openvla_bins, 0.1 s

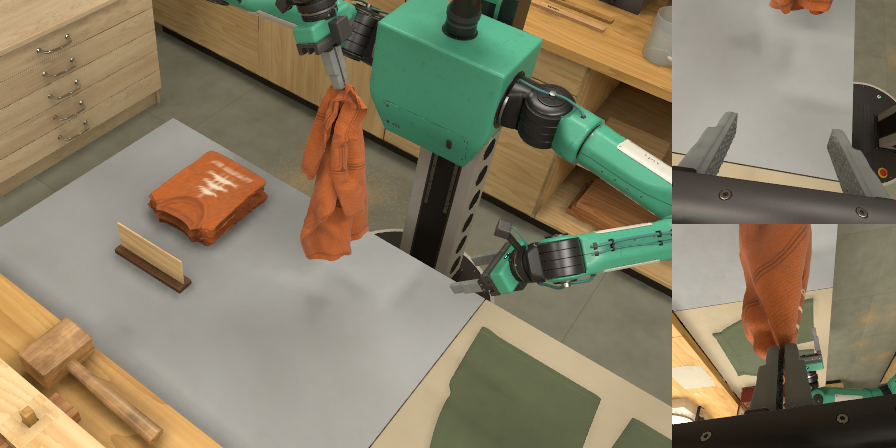R 6 -255 1313, 27 82 50, 57 -56 61, 3. L 258 97 1437, -64 18 75, 57 -55 61, 80. Base. Camera 1304, 8 -69 -72

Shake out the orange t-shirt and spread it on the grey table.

128 128 128 128 128 128 0 128 128 128 128 128 128 186 128 128 128
